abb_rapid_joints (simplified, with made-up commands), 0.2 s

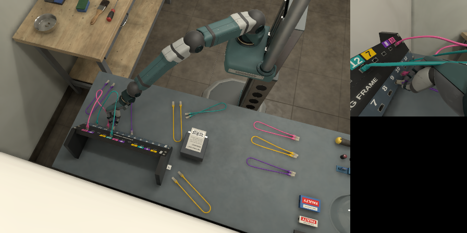R joints -46 73 46 11 58, 619 622 913, -9 64 -76, 100 4 -8, 0, tips 14 36 125, 16 58 126, 6 45 63. Torso joints 670. Base. Camera 117 934 2090, 16 -35 -93, -95 -30 -5
MoveAbsJ [-45.6,73.4,46.4,11.1,58.5], v10, fine, tool0;
g_MoveTo 0.4;
Set_thumb [13.7,36.5,125.0];
Set_index [16.3,58.4,126.4];
Set_middle [6.5,45.4,63.1];
Set_torso [669.9];
Set_base [0.0,0.0,0.0];

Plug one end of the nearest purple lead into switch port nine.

MoveAbsJ [-45.7,74.0,45.3,11.7,58.5], v30, fine, tool0;
g_MoveTo 0.0;
Set_thumb [16.7,55.8,118.1];
Set_index [19.0,39.9,119.3];
Set_middle [6.5,45.3,62.4];
